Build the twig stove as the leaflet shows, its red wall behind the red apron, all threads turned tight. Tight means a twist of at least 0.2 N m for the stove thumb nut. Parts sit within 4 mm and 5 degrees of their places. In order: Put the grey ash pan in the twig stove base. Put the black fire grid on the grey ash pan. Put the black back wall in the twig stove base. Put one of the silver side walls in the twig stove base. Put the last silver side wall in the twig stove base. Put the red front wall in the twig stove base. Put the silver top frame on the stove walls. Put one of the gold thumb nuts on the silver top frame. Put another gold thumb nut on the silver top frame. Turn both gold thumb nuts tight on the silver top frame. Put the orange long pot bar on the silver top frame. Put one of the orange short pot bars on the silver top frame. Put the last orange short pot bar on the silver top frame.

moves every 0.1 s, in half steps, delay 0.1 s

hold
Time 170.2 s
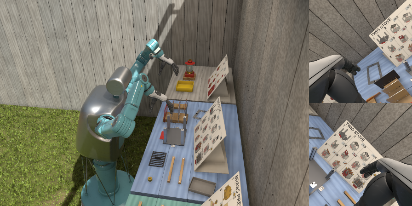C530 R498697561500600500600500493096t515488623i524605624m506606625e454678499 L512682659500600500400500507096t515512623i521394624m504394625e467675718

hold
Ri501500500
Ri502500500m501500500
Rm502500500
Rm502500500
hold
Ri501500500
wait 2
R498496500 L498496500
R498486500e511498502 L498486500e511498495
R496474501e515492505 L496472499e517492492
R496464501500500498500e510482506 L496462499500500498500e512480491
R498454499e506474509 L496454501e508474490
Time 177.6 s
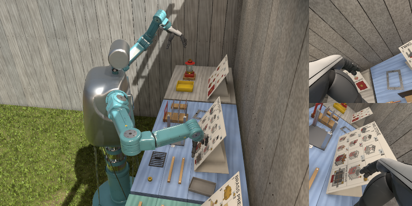C530 R547728504500600501556499583096t515488623i524605624m506606625e467677466 L526637666500600500401500485096t515512623i521394624m504394625e472640704

R515584431498474500500
R514586435498476500500e535528519
R512588444498478499500
R508584461498486499500
R502582481498492500500
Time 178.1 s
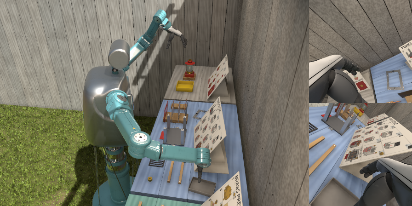C530 R550751489500600500539500592096t515488623i524605624m506606625e476686471 L526637666500600500401500485096t515512623i521394624m504394625e472640704

R501566494
R502548500
R500526500
hold
hold
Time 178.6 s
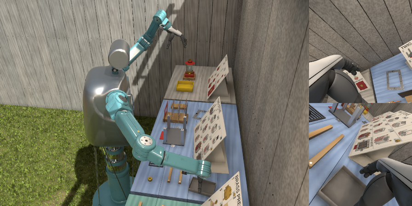C530 R550762488500600500537500593096t515488623i524605624m506606625e479691474 L526637666500600500401500485096t515512623i521394624m504394625e472640704

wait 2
R502504501
R504508501502502500500
R503510503
R502512501
R500512500
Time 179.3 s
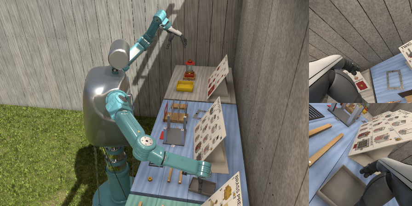C530 R551763488500600501538500592096t515488623i524605624m506606625e480692475 L526637666500600500401500485096t515512623i521394624m504394625e472640704

R500512500
R500512500
R500512500
R500510500
R500508500
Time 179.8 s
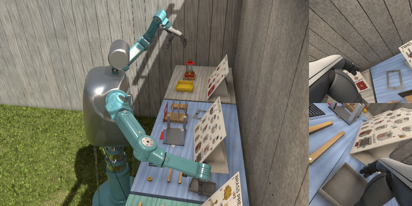C530 R551767488500600501538500592096t515488623i524605624m506606625e480694475 L526637666500600500401500485096t515512623i521394624m504394625e472640704

hold
hold
Ri500498501
Rt500505501i500492501m500494500
Rt500511501i500493501m500488500
Rt500508501i500495500
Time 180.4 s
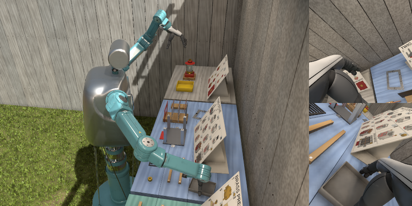C530 R551767488500600500538500592095t515491624i524599626m506603625e481694476 L526637666500600500401500485096t515512623i521394624m504394625e472640704

Rt500506500i500496500m500495500
Rt500504501i500498500m500499500
Rt500512502i500496501m500496500
Rt500519502i499493501m500492500
Rt500519501i499491501m500491500
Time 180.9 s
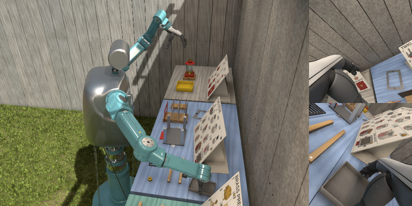C530 R551767488500600500538500592083t515499625i524596625m506597625e481694476 L526637666500600500401500485096t515512623i521394624m504394625e472640704

Rt501519501i499490501m500490500
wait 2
R500482500m500490500
R500464500
R500458500
R500464500
R500478500
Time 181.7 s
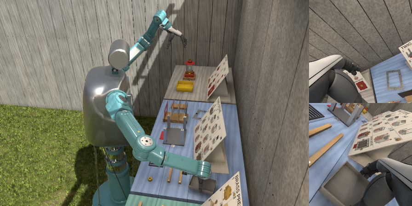C530 R551761488500600500538500592083t515499625i524596625m506596625e479691473 L526637666500600500401500485096t515512623i521394624m504394625e472640704

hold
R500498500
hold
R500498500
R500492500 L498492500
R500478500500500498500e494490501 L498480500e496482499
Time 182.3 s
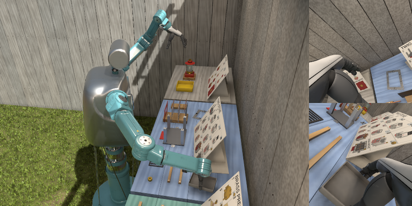C530 R551758488500600500538500592083t515499625i524596625m506596625e478690473 L526636666500600500401500485096t515512623i521394624m504394625e472640704

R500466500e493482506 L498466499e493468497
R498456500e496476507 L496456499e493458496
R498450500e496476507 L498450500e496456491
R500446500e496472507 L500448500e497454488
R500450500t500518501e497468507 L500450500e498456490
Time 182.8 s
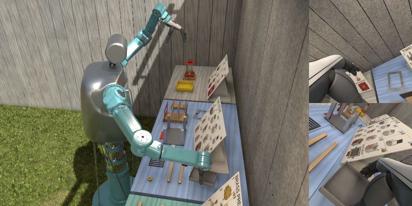C530 R551746488501600500538499592083t515499625i524596625m506596625e477684475 L526624666500600500401500485096t515512623i521394624m504394625e471629702

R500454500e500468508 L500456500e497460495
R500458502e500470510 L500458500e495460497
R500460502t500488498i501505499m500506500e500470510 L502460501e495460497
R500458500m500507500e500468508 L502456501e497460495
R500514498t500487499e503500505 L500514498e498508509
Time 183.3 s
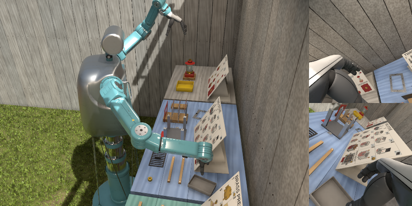C530 R551734488501600500538499592073t515504625i524592626m506593625e476675477 L526612666500600500401500485096t515512623i521394624m504394625e470617700

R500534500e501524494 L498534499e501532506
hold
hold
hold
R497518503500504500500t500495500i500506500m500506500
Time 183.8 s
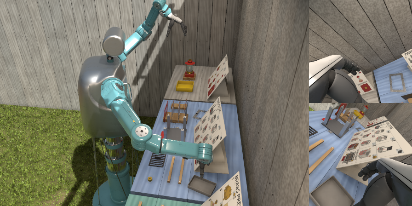C530 R551738488501600500538500592080t515499625i524594625m506594625e477678476 L525616666500600500401500485096t515512623i521394624m504394625e470621700

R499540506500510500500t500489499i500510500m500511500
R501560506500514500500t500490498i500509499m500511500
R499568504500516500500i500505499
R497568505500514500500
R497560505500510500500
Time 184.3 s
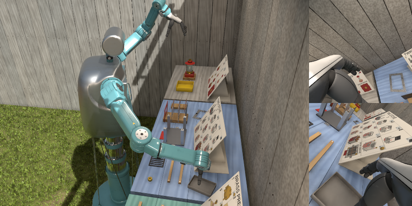C530 R551753489500600500549499587096t515489623i524605624m506606625e476684478 L525616666500600500401500485096t515512623i521394624m504394625e470621701

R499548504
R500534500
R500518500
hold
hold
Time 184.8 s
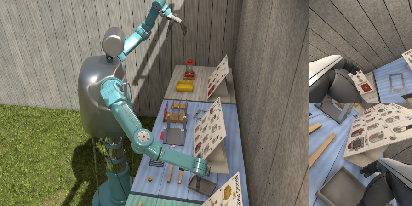C530 R551761490500600500551499586096t515488623i524606624m506606625e477688481 L525616666500600500401500485096t515512623i521394624m504394625e470621701

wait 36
R502506500500502500500
R502510500
R502512501498500500500
R500512500
R500512500
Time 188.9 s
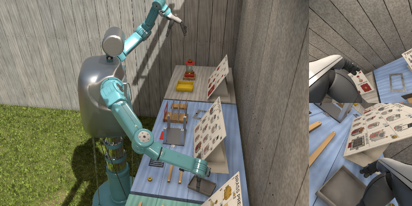C530 R551763490500600500551500586096t515488623i524606624m506606625e478689483 L525616666500600500401500485096t515512623i521394624m504394625e470621701

R500512500
R500510500
R500510500
R500512500
R500512500
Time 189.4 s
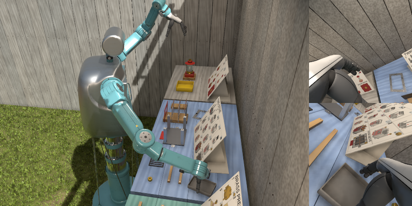C530 R551766490500600500551500586096t515488623i524606624m506606625e479691484 L525616666500600500401500485096t515512623i521394624m504394625e470621701

R500508500
hold
hold
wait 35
Rt500502501i500498501
Rt500511502i500492501m500494500
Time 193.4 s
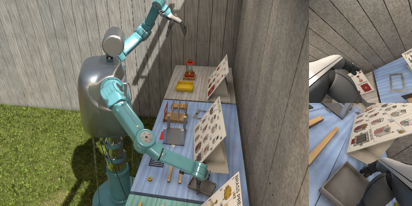C530 R551767490500600499551500586096t515488623i524605624m506606625e479691485 L525616666500600500401500485096t515512623i521394624m504394625e470621701

Rt500510502i500493501m500488500
Ri500492500
R500502500t500499500i500506498m500495500
Rt500504501i500504499m500501500
Rt500513502i500501501m500497500
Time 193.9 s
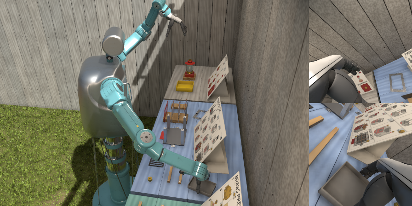C530 R551768490500600500551500586090t515494624i524602625m506596625e479691485 L525616666500600500401500485096t515512623i521394624m504394625e470621701

Rt500520502i499492502m500493500
Rt500518501m500490500
Rt500517501i499494502m500488500
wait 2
R500482500
R500464500
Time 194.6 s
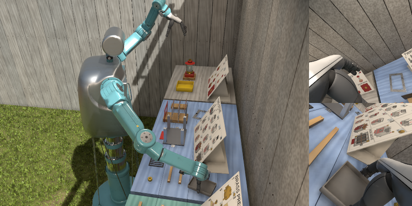C530 R551766490500600500551500586084t515499625i523600626m506597625e479691484 L526616666500600500401500485096t515512623i521394624m504394625e470621701

R501458498
R500464500
R500478500
R500492500
hold
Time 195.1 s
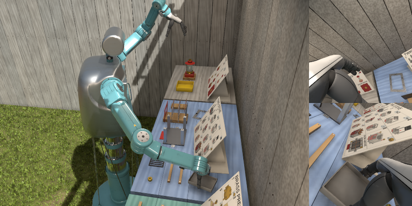C530 R551759490500600499551500586084t515499625i523600626m506597625e476687480 L525616666500600500401500485096t515512623i521394624m504394625e470621701

hold
R500494500 L500496500
R500482500e497494507 L498482499e494480499
R500466500e497486513 L498466499e492464500
R498452500e495478515 L496452501e495456495
R498446500e494474512 L498448500e498454490
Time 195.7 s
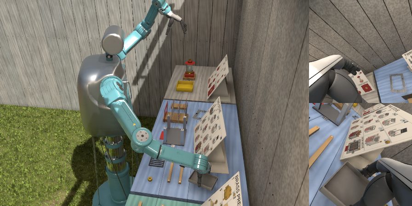C530 R551754490500600500551500586084t515499625i523600626m506597625e475684482 L525611666500600500401500485096t515512623i521394624m504394625e469614700

R500450502e496472511 L502450500e498456490
R500458502e501470512 L502456500e499460494
R500460500e501468514 L500460500e497462497
R500458500e503468514 L500460502e498460499
R500466500e504470518 L502468501e498466500
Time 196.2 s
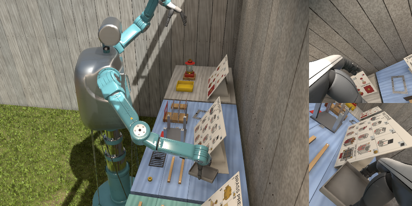C530 R551741490500600500551500586084t515499625i523600626m506597625e475676486 L525598666500600500401500485096t515512623i521394624m504394625e469603698

R500480502e507480521 L502482500e499478504
R500494500t499516501i501493502e505494513
R500500500
hold
L500498500
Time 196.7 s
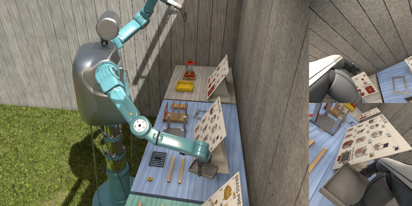C530 R551738490500600500551500586084t515498625i525599626m506597625e476674488 L525595666500600500401500484096t515512623i521394624m504394625e469600699

hold
R497486507500502500500
R496466519500506500500t501517501i499495501m500490500
R489458542500514500500
R479462569500524500500
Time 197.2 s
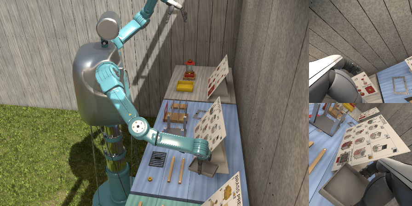C530 R550733493500600499554501584084t514498625i524599627m506596626e470675485 L526595666500600500401500485096t515512623i521394624m504394625e469600699

R472472593502530501500
R471480605502532500500
R471486607502532500500
R470490610502534500500
R470490610502534500500
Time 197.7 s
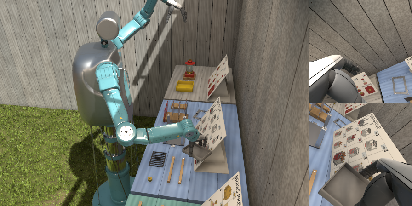C530 R543728518500600499575501566084t514497625i524598627m506596626e458680482 L525595666500600500401500485096t515512623i521394624m504394625e469600699

R469490608504534499500
R471490607502534501500t502519501e495556557
R471492607502534501500
R473490607502534500500
R471492605500534500500
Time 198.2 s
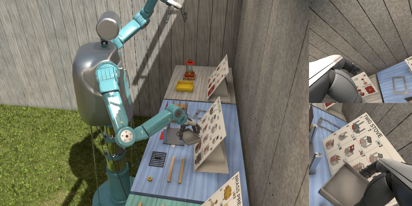C530 R536725547500600500592500539084t515498625i524598627m506596626e457694498 L525595666500600500401500485096t515512623i521394624m504394625e469600699

R471490605500534500500
R471490605500534500500
R471492607500534500500
R471492607500534500500
R471492605498532500500e522506597
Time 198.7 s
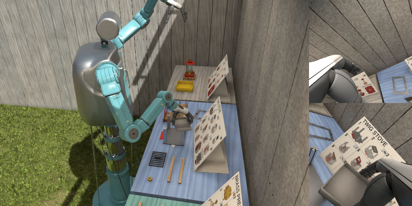C530 R528723576499600501600501507084t515498625i524598627m506596626e459704526 L525595666500600500401500485096t515512623i521394624m504394625e469600699

R472494601498532500500e525496591
R476502583500528498500
R481518562500520500500
R488532538500512500500
R494540520
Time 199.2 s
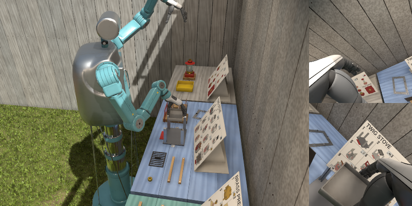C530 R522725598500600500598500482084t515498625i524598627m506596626e460703545 L525595666500600500401500485096t515512623i521394624m504394625e469600699

R499542506
R499542502
R500532500
R500516500
hold
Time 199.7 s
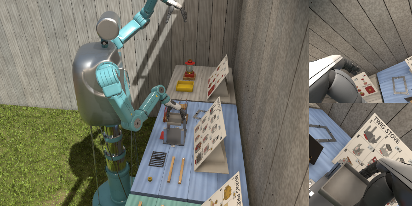C530 R522735600500600500598500481084t515498625i524598627m506596626e458704544 L525595666500600500401500485096t515512623i521394624m504394625e469600699

R500498498500502500500
hold
hold
R500514500506500499500
R500532498510502498500
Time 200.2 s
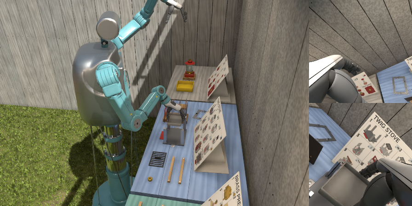C530 R522735600500600501598500481084t515498625i524598627m506596626e457704544 L525595666500600500401500485096t515512623i521394624m504394625e469600699

R499558496508502498500
R500578498e489504486
R500586500e494502491
R500582500
R500566498
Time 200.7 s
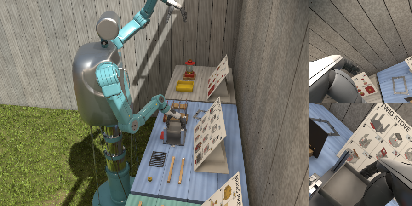C530 R522754599501600505598500480084t515498625i524598627m506596626e454705542 L525595666500600500401500485096t515512623i521394624m504394625e469600699

R498548500
R498534500
R500526500
R500514500
R500506500t501514501i499497500m500493500
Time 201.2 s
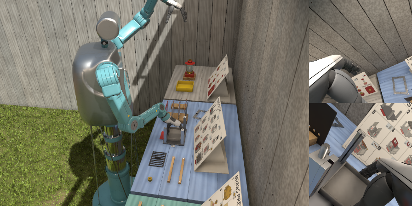C530 R522765599501600505598500480084t515498625i524598627m506596626e454705543 L525595666500600500401500485096t515512623i521394624m504394625e469600699

Rt500505501i500499500m500498500
Rt500499500i500501500m500501500
Rt500499500m500502500
Rt500499500i500502499m500502500
Rt500499500m500503500
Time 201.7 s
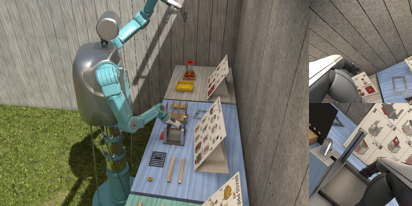C530 R522765599501600505598500480089t515495624i524599626m506597626e453705543 L525595666500600500401500485096t515512623i521394624m504394625e469600699

Rt500494499i500502499m500507500
Rt500493498i500506498m500508499
R500500500i500509497
Rt500498500i500509497m500503500
Ri500506498
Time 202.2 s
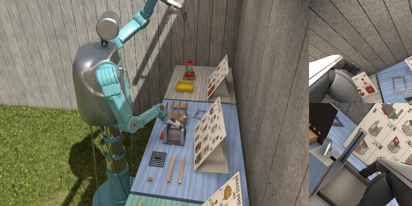C530 R522765599501600505598500480096t515487622i524602625m506606625e453705543 L525595666500600500401500485096t515512623i521394624m504394625e469600699

hold
hold
hold
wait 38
R496502501494498501500
R494502501490498502500t500508502i500497501m500497500
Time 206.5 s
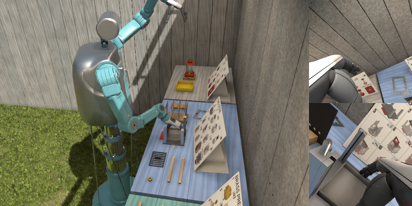C530 R521765599501600504598500480096t515488623i524604625m506607626e454705543 L525595666500600500401500485096t515512623i521394624m504394625e469600699

R497500503492498502500t500510502i500492501m500491500
Rt500509501i500491500m500488500
R500500500t500505500i500499500m500496500
Rt500499500i500506498m500496500
Rt500507501i500502500m500498500
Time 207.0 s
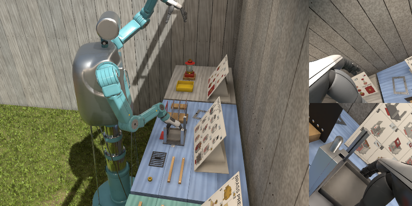C530 R521765599500600500598500481088t515496624i524600626m506598626e454705544 L525595666500600500401500485096t515512623i521394624m504394625e469600699

Rt500514502i500496501m500493500
Rt500521502i500491502m500491500
Rm500490500
Rt500518501i500493502m500488500
hold
hold
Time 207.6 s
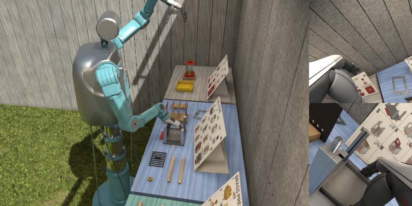C530 R521765599500600500598500481084t515499625i524599626m506597625e454705544 L525595666500600500401500485096t515512623i521394624m504394625e469600699

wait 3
R498502500
hold
hold
R500496500
R500490500
hold
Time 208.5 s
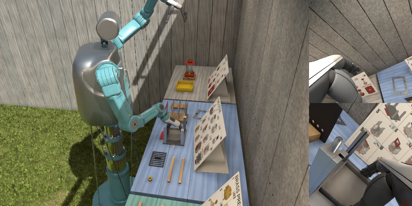C530 R521765599500600500598500481084t515499625i524599626m506597626e454705544 L525595666500600500401500485096t515512623i521394624m504394625e469600699

R500496500
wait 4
R500498500
R502496501
hold
R500498500
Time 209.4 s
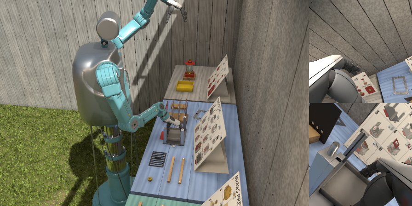C530 R521764600500600500598500481084t515499625i524599626m506597626e454705544 L525595666500600500401500485096t515512623i521394624m504394625e469600699

hold
hold
R502506500502502500500
R504512499502504500500
R504508499502504500500
Rt501514501i499494501m500492500
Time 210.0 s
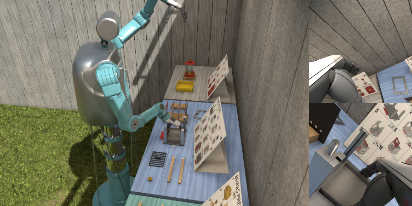C530 R521765599500600501598500479084t515499625i524599627m506596626e454705545 L525595666500600500401500485096t515512623i521394624m504394625e469600699

Rt500505500i500498500m500497500
Rt500499500i500501500m500501500
R500500500t500499500i500502499m500501500
Rt500499501m500502500
Rt500498500i500501500m500502500
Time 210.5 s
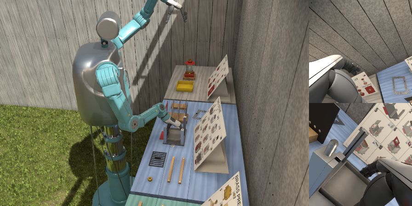C530 R521765599500600502598500479088t515496625i524600626m506598626e454705545 L525595666500600500401500485096t515512623i521394624m504394625e469600699

Rt500494499i500502500m500507500
Rt500493498i500503499m500507500
Ri500503499
Ri500503499
Ri500504499
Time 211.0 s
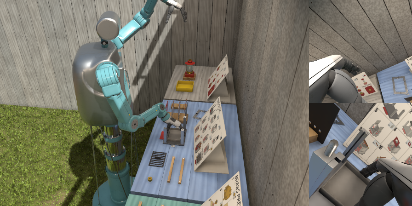C530 R521765599500600502598500479096t515488623i524602625m507606626e454705545 L525595666500600500401500485096t515512623i521394624m504394625e469600699

Ri500503499
hold
hold
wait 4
R500474500
R500446500t500507502i500498501m500498500e504500489
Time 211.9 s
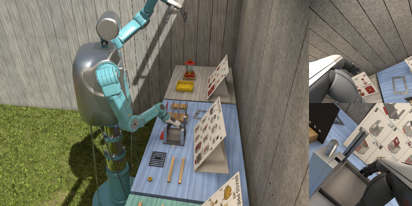C530 R521763599500600502598500479096t515488623i524605624m507606626e454705544 L525595666500600500401500485096t515512623i521394624m504394625e469600699

R500426500t500513502i500492501m500492500e507500488
R500416500t500515501i500489501m500489500
R502412500t500511500i500488500m500489500
R500410500t500508499i500490499m500489499
R500410498t500510500i500490500m500489500
